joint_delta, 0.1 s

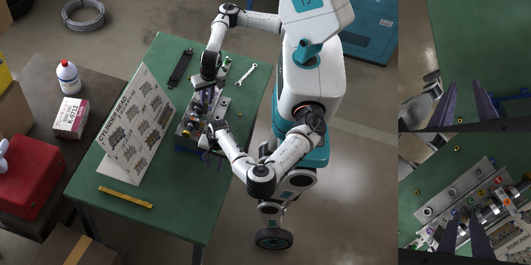R joints 83 18 -80 101 -95 99 144, 409 -26 979, 0 0 -100, 88 48 0, 21. L joints 113 57 -126 127 90 -70 141, 355 246 921, 0 0 -100, 96 -26 0, 32. Torso joints 401. Base. Camera 401 1168 2517, 1 -56 -83, -100 -8 4

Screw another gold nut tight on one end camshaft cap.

R506502493501505493240500 B500500500
